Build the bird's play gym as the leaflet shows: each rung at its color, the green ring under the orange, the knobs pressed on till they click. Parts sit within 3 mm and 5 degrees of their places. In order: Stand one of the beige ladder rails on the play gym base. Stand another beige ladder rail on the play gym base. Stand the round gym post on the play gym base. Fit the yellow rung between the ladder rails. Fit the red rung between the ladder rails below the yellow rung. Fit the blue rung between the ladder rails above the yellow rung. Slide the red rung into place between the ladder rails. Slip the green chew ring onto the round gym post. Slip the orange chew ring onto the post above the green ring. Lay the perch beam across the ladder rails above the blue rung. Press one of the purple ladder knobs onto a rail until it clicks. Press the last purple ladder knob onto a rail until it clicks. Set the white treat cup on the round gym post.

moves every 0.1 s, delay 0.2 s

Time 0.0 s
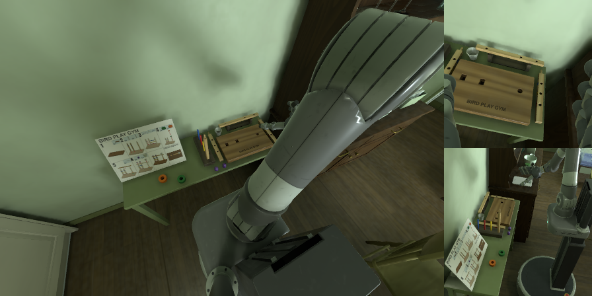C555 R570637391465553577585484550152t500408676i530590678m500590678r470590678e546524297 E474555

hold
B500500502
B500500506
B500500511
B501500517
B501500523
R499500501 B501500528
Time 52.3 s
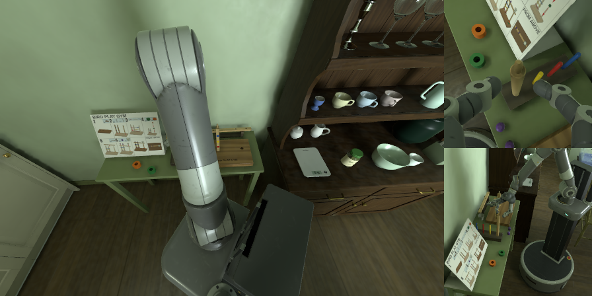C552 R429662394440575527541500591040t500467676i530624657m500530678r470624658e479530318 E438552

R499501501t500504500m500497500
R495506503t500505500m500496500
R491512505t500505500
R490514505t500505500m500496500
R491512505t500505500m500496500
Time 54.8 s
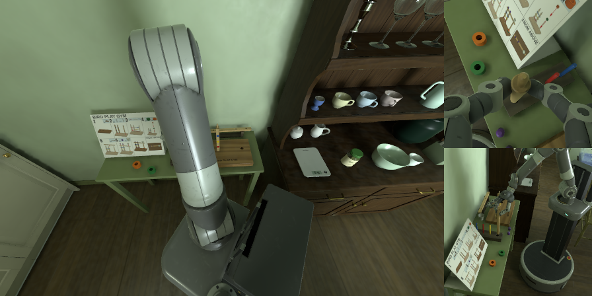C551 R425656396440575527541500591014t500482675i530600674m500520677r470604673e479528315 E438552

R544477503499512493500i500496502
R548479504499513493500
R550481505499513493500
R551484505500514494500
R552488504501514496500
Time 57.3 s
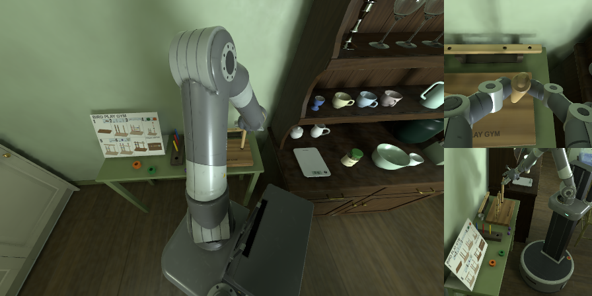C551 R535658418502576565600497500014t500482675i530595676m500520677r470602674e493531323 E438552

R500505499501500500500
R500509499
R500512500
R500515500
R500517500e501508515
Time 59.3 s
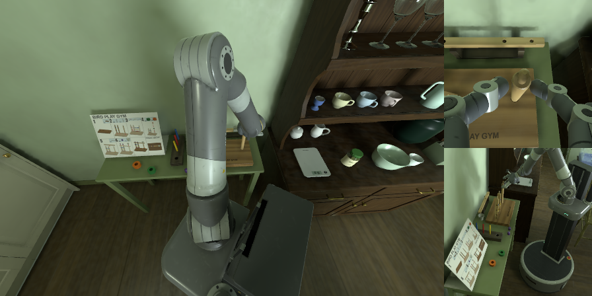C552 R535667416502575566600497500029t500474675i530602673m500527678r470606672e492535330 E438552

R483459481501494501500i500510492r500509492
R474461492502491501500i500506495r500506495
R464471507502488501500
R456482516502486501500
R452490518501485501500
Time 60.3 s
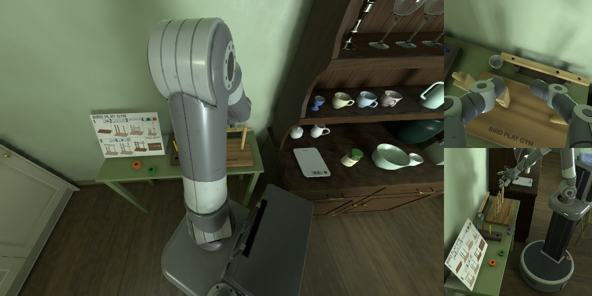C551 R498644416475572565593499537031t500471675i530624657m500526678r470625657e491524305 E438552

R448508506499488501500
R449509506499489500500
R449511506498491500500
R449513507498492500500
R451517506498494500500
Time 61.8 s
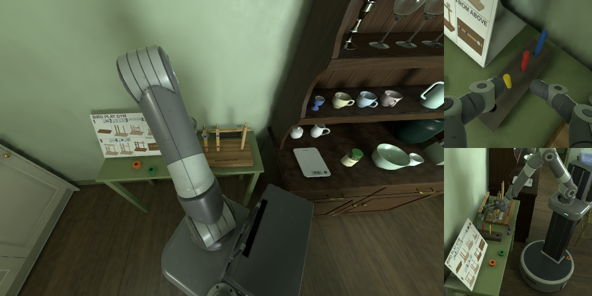C551 R427683410457577546573500568031t500471675i530624657m500526678r470625657e459543331 E438552

hold
hold
hold
R496507504t500503500m500497500
R492513508499500500500t500504500m500496500
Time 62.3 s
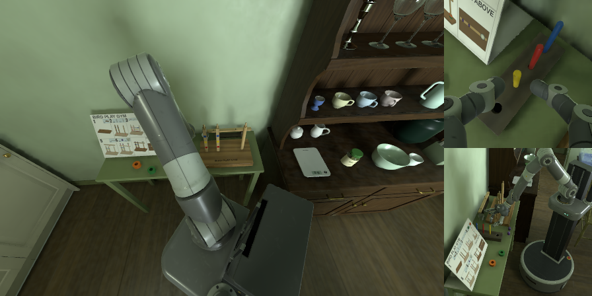C551 R426687408457577546573500568031t500471675i530624657m500526678r470625657e455545332 E438552

R492514509m500496500
R494511508t500504500m500496500
R496505504t500504500m500496500
R499502501m500496500
Rt500504500m500496500
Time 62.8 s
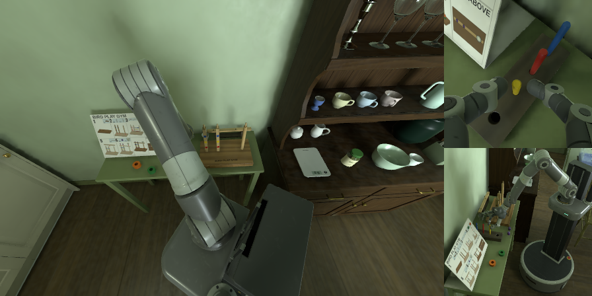C551 R422693412457578546573500568022t500476675i530624657m500521678r470625657e452550336 E438552

Rm500496500
Rt500504500m500496500
R499500500m500496500
Rt500504500m500496500
R500498500t500499500m500499500
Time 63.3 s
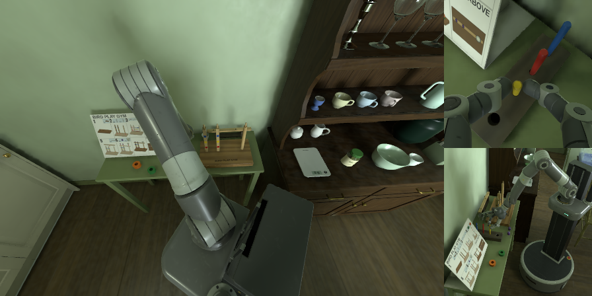C551 R422693412457578546573500568010t500481675i530624657m500515678r470625657e451551336 E438552

R501488500t500507497i500497502m500487494r500498501
R501478500t500516493i500494505m500473486r500495504
R500473499t500524489i500493506m500465480r500492507
R500475499i500492506r500493506e518482488
R499484500i500492506r500494504
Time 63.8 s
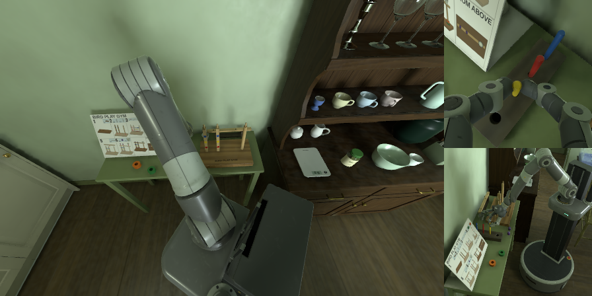C551 R422687412457578546573500568005t500483675i530620661m500512677r470618663e454547334 E438552

Ri500492506r500495504
Ri500492505r500495503
Ri500492505r500494504
R501498501i500492505
R504488506502496499500i500492505r500495503
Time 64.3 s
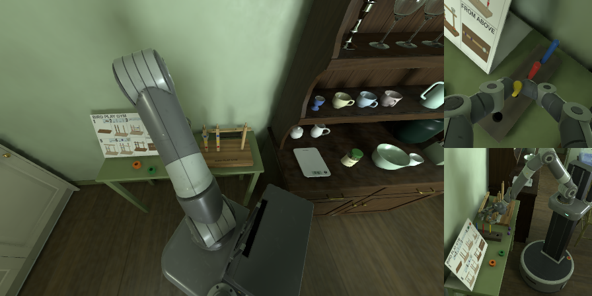C551 R422681412457578546573500568005t500484675i530608670m500512677r470609670e459542330 E438552

R508478513504492498500
R515475521505488496500
R519478527505486493500
R519489529503487490500r500498501
R517500528502491487500
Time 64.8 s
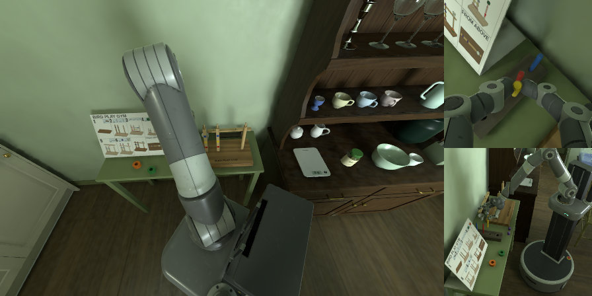C551 R427672419455577545563492577005t500484675i530599675m500512677r470603673e465540330 E438552

R513509522500495484500
R507512515499497482500
R502513510500498480500i500500499r500498501
R498513506501498480500
R496512503501498480500i500499500
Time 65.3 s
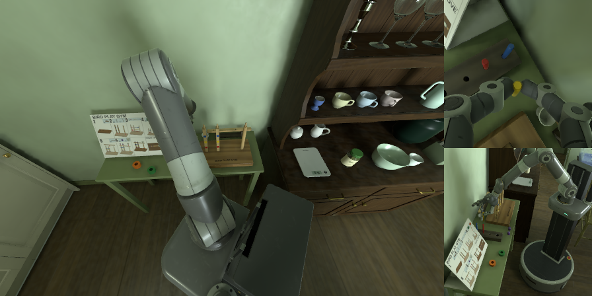C551 R434675431472587540548476585005t500484675i530599675m500512677r470601674e461544334 E438552

R497512501501499479500t500522489i500496501r500499500
R496511498501500479500
R495511496502500480500r500498500
R495511494502499480500r500497501
R496510492502499479500r500496502
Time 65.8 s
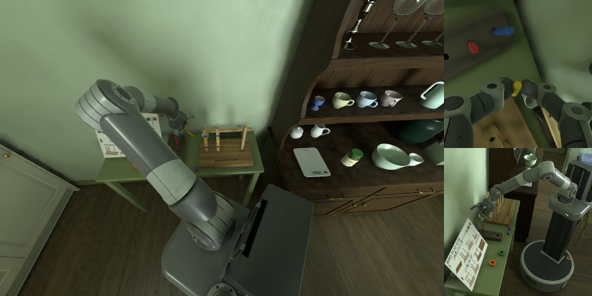C551 R434681432504591541533460585005t500484674i530594676m500512677r470599675e432558326 E438552

R496510490502500479500
R496509488502501480500
R497509485502501480500
R499509483502501480500
R499508481502502480500
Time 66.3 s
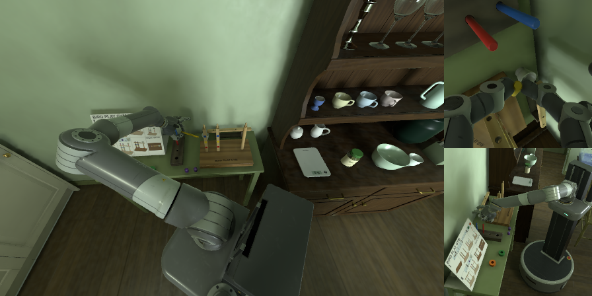C551 R433686428537582544516448584005t500484674i530594676m500512677r470595676e408582311 E438552

R500507480502502480500
R502507478502502480500
R504507477502503481500
R507505480502503483500
R509504485501503487500
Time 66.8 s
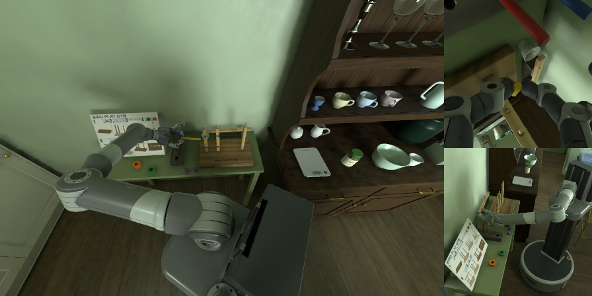C551 R434690415567559545497441581005t500484674i530594676m500512677r470595677e397613292 E438552

R506502492
R503501498500501498500
hold
hold
R503500500e500503498
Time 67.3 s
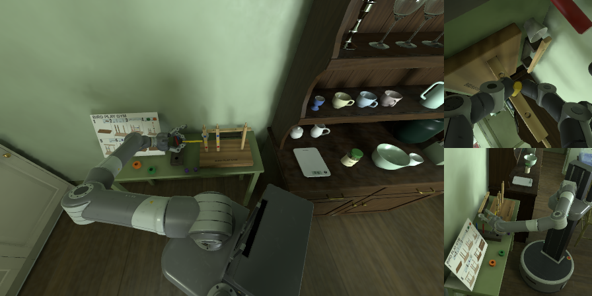C551 R437691411575549544492441580005t500484674i530594676m500512677r470595677e396621289 E438552

R508500500
R513501501
R518501501500499500500
R526500502
R531500502
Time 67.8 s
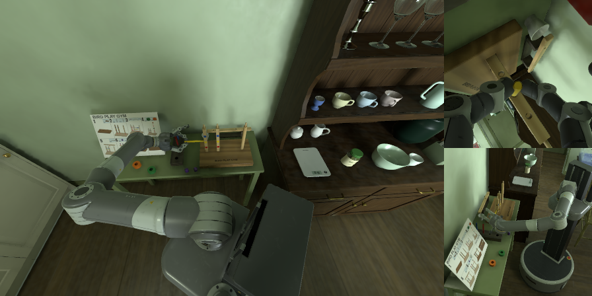C551 R441691412575550544492441580005t500484674i530594676m500512677r470595677e396622289 E438552

R533500502
R532500502
R527500501
R521500501
R514500501
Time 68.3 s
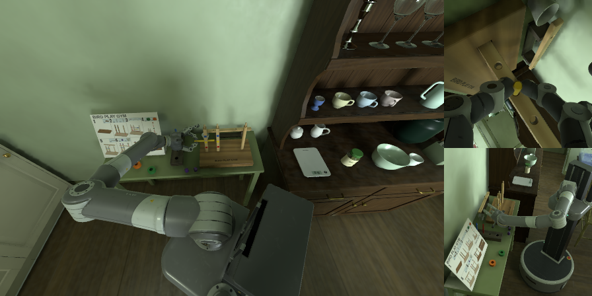C551 R458691413575550545491441580005t500484674i530594676m500512677r470595677e396620291 E438552

R510500500
R505500500
hold
hold
Rt500517493m500473487
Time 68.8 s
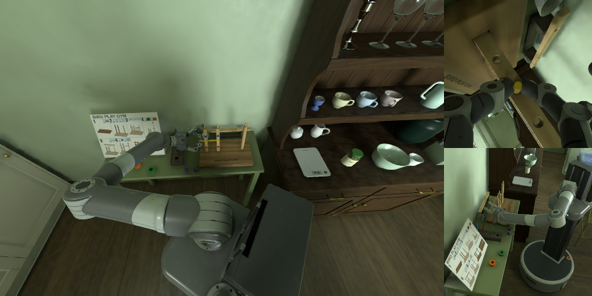C551 R464691413575550545491441580005t500484674i530594676m500512677r470595677e396619292 E438552

R499500500t500506498m500490497
Rt500499500m500501500
Rt500498500m500502500
Rt500497500m500502499
R498499500499501501500t500501499m500498499
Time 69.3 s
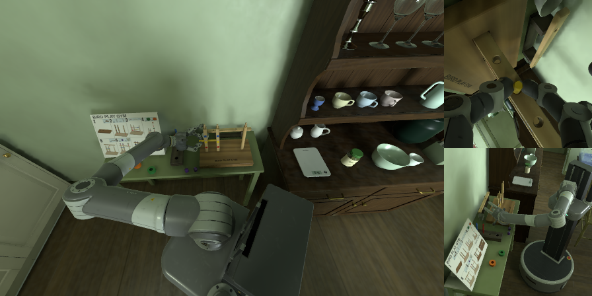C551 R463691413575549545491441580008t500483675i530594676m500514678r470595677e396619292 E438552

R488495498498502504500t500495500i500506498m500505500r500505497
R477490496496504507500t500490500i500518491m500510500r500517491
R471486495494507511500t500489501i500520489m500511500r500523486
R472484495493508514500t500494501i500518489
R475485497494507516500i500514490m500503501r500513490
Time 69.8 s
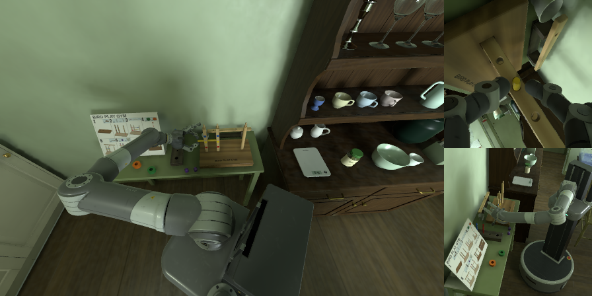C551 R456688412572557539499444583022t500476675i530606671m500521677r470606671e397613293 E438552

R478487499494506517500i500509492r500509493
R481489501495505517500i500505495
R484491504496505518500i500504496r500503497
R487494505497504518500i500503497
R489495505498503519500i500503497e519467516
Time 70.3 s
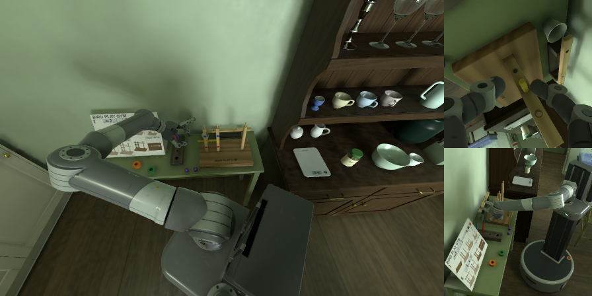C551 R443682410555580524524457587031t500472676i530619662m500526678r470624658e403589302 E438552

R490497505498502519500
R492497507498501519500i500503497
R494499507499501519500i500503497
R495500506499501519500
R495500506500501519500
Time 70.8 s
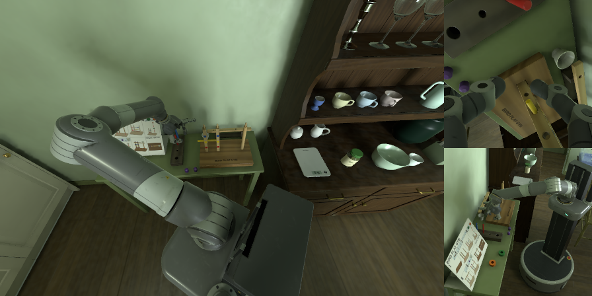C552 R436680414522596518541474587031t500472676i530617664m500526678r470624657e417568314 E438552

R495501506500501519500
R496502506501500519500i500506495
R497502505501500519500
R496503505502500519500
R496504506504499519500i500505496e535487521
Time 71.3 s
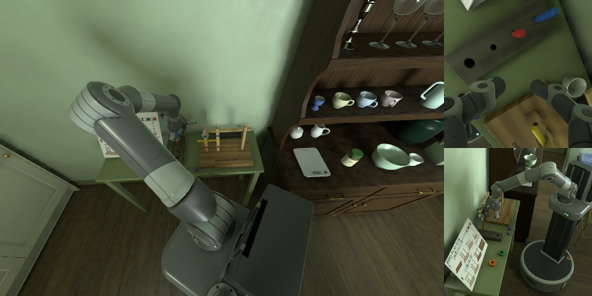C551 R433681417491598518548488587031t500472676i530616664m500526678r470624657e430557323 E438552

R495505506505499519500i500505496
R495506506505499518500i500505496
R494507507506499517500i500504496
R493509507506499516500
R492511507506499513500
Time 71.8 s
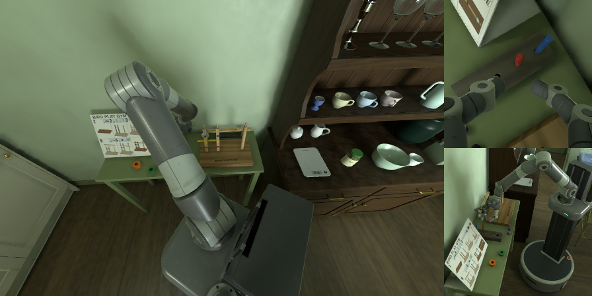C551 R429683421459588525549498587031t500472676i530622659m500526678r470624657e448551334 E438552

R492512507505499510500
R495508504
hold
R500500499
hold
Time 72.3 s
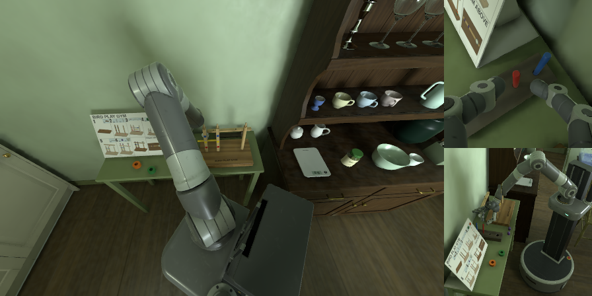C552 R426687424444577530548500588031t500472676i530624657m500526678r470624657e456555343 E438552

hold
hold
hold
R500501499
hold
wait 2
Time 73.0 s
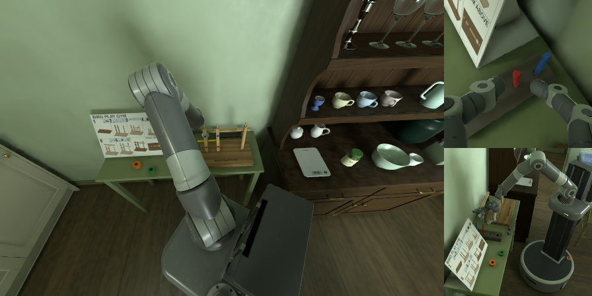C551 R426687424444577530548500588031t500472676i530624657m500526678r470624657e456555344 E438552

R495506503t500505500m500494500
R490512506
R489514506500501500500m500494500
R491511505t500505500m500494500
R495506502t500504500m500494500
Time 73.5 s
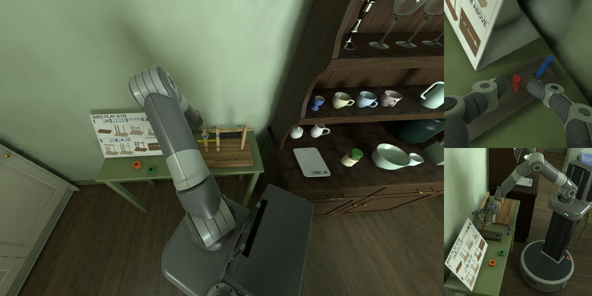C552 R423691425444577530548500588022t500476676i530624657m500521678r470624657e454558345 E438552

Rt500504500m500494499
Rt500504500m500494499
Rt500504500m500495500
Rt500501500m500499500
Rt500508497i500497503m500487494r500497503
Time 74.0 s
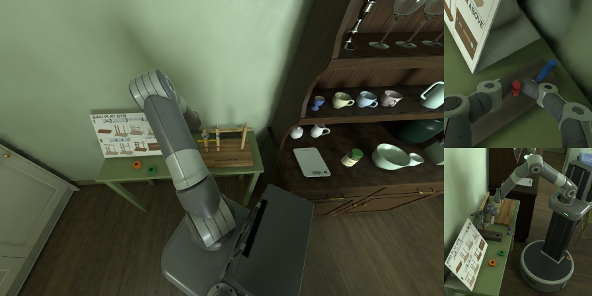C551 R421693426444577531549500587009t500481676i530624657m500514678r470624657e453561346 E438552

R500500500t500517492i500493506m500474486r500494505
R500498501t500524488i500493506m500465479r500493506
R500489500i500492506r500492506
R500478500t500523489i500492506m500466480r500492506
R500472500i500492506r500492506
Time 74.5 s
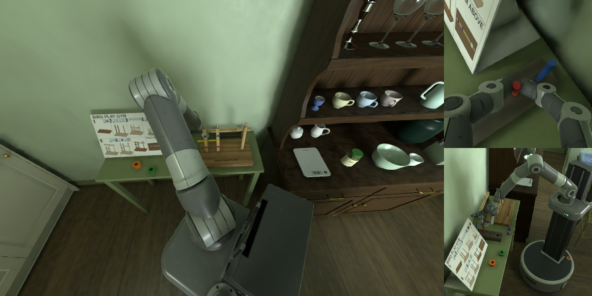C552 R421693426444577531549500587005t500483675i530618662m500511677r470619662e453560346 E438552

R500474500i500492505r500492505
R500484500i500492505r500492505
Ri500492505r500492505
Ri500492505r500492505
Ri500493504r500492504
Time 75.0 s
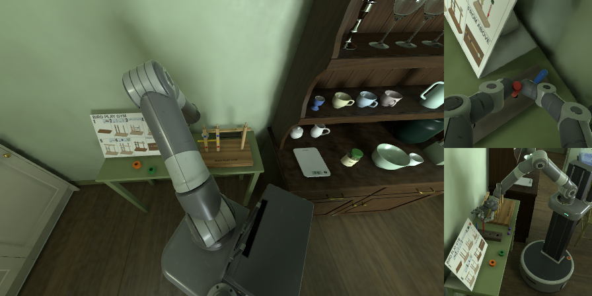C551 R421681426444577531549500587005t500483675i530605671m500511677r470605671e455553341 E438552

R500499499
R499493497501500495500
R498486494501500490500r500497501
R496485489502500485500
R497488487503500482500
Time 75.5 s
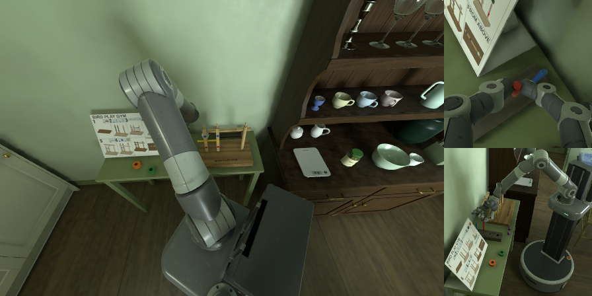C552 R421679425450580532548496587005t500483675i530598675m500511677r470597675e453550336 E438552

R497491487503500481500
R497493486503500481500
R496496483503500481500
R497500480503500481500e463508463
R498510476503500480500e458516462
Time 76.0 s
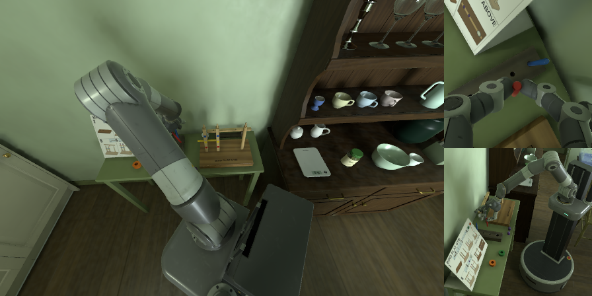C551 R420674418475590536544477587005t500483675i530598675m500511677r470595676e443546322 E438552

R500521473503501480500
R502531478503501480500
R505537486502501480500
R508535495501501481500
R508528501502501481500
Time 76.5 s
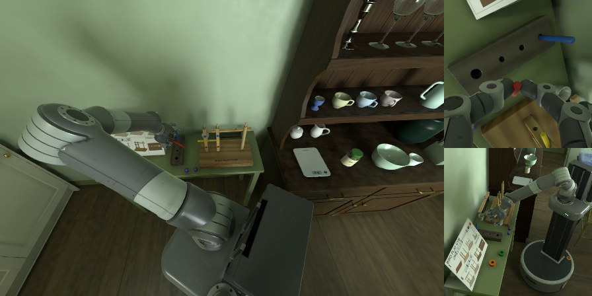C551 R421684407508591541533459585005t500483675i530598675m500511677r470595676e420557303 E438552

R508521503502501481500
R508517504502501481500
R509515505502501481500
R509514505501501481500
R508512505501501481500
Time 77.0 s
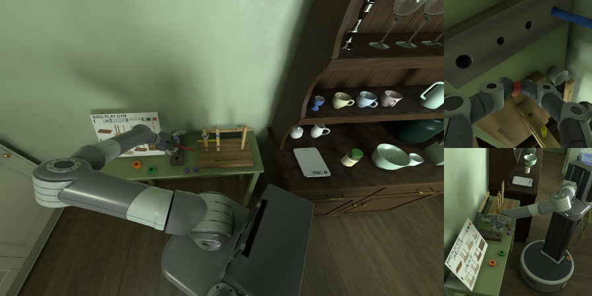C551 R426697408540581543518447583005t500483675i530598675m500511677r470595676e400590292 E438552

R509511505502501481500
R511511505502500481500
R512510505501500482500
R513508504501501485500
R513505504501501489500
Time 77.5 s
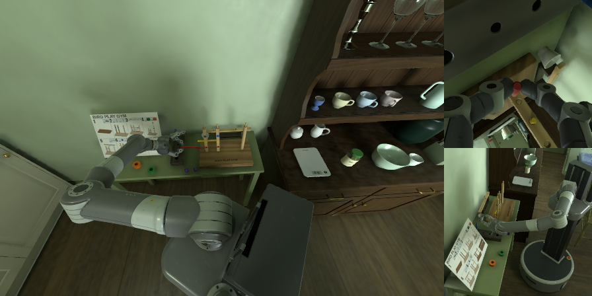C551 R432703410566560544499442581005t500483675i530598675m500511677r470595676e396619290 E438552

R509503502500500494500
R503501500500500498500
hold
hold
R504500500
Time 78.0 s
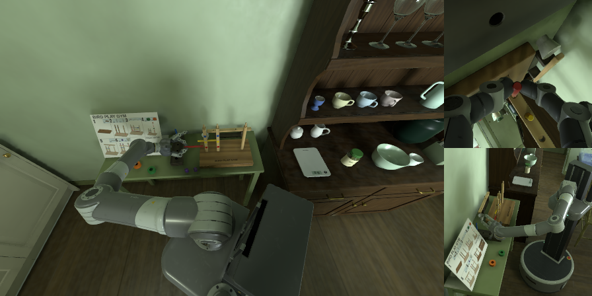C551 R437705411574550544492441581005t500483675i530598675m500511677r470595676e397631291 E438552

R508500500
R513500501
R518500501
R526500501
R532500502
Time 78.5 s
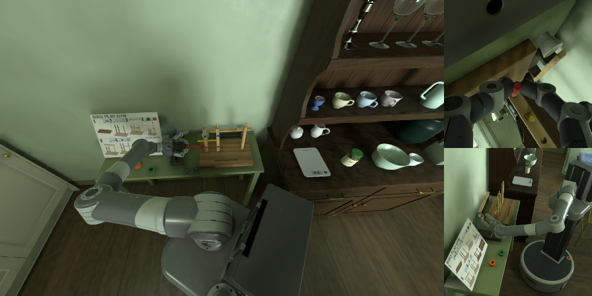C551 R441705412574550544492441581005t500483675i530598675m500511677r470595676e397630291 E438552

R533500502e500500501
R531500502
R526499501
R521500501
R515500501
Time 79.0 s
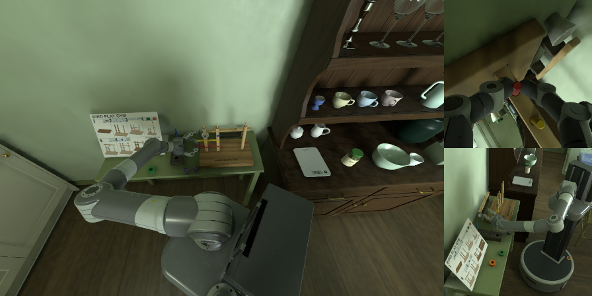C551 R458704413574550544492441581005t500483675i530598675m500511677r470595676e397629292 E438552

R510500501
R505500500
hold
hold
R499500500t500517492i500499500m500473486
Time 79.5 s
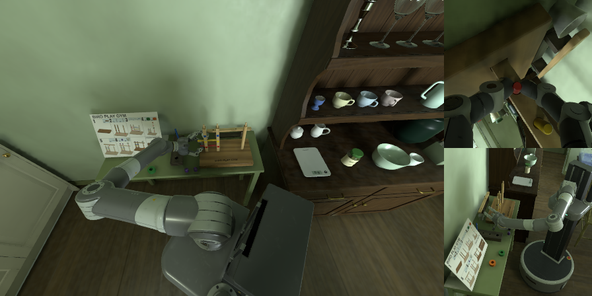C551 R464704413574550544492441581005t500483675i530598675m500511677r470595676e397628294 E438552

Rt500506498m500490496
R499500500t500499500i500501500m500501500
Rt500498500i500501500m500502500
Rt500497500m500502500
R497499500t500500499m500499500
R487497499502502502500t500496500i500501499m500505500r500502499
R475495497504505505500t500491500i500513492m500510500r500514492
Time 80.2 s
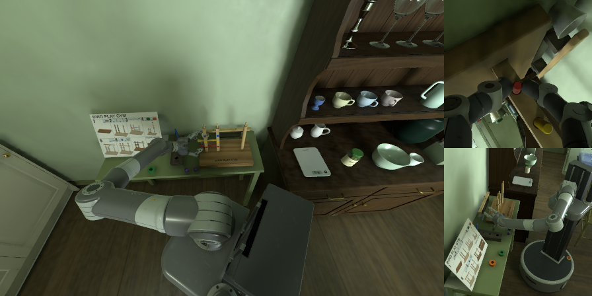C551 R463704413574550544492441581010t500481675i530599675m500514677r470595676e397629294 E438552

R470492495506508509500t500491501i500516490m500510500r500520489
R471489495508510512500t500495501i500516489m500507501r500518489
R473487495508510513500t500498501i500514489r500513491
R475487496508510514500i500511491m500502500r500511492
R477486498509511514500
